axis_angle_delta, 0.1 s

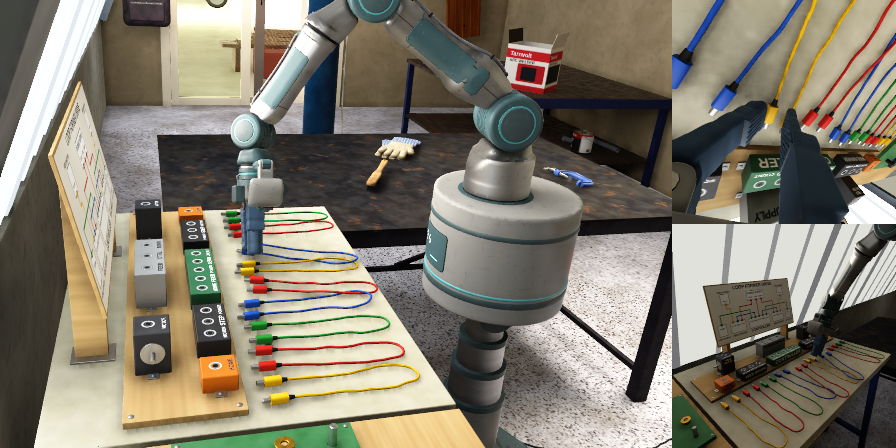R 589 87 45, -2 39 -92, -24 89 38, 23. Base. Camera 630 1396 655, -15 -91 -38, -99 13 7

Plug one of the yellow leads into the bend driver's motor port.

position: 0.1 0.4 -1.2; rotation: 0.01 -0.11 -0.99 4.1
base: 0.0 0.0 0.0
